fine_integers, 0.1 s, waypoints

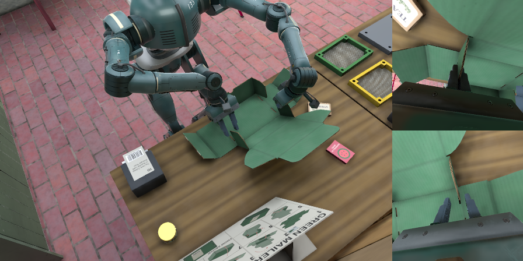R 529 -71 57, 52 1 -85, 0 -100 -1, 34. L 559 146 64, -29 0 -96, 1 -100 0, 2. Base. Camera 970 -435 957, -49 24 -84, 57 82 -9
52868,-7139,5651,-30178,11,-8446,3429,55902,14557,6379,31058,181,-4665,228,0,0,0

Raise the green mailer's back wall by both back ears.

49905,-7144,4985,-30485,-19,-7586,3429,55030,14692,6119,31270,308,-2320,0,8,8,-2
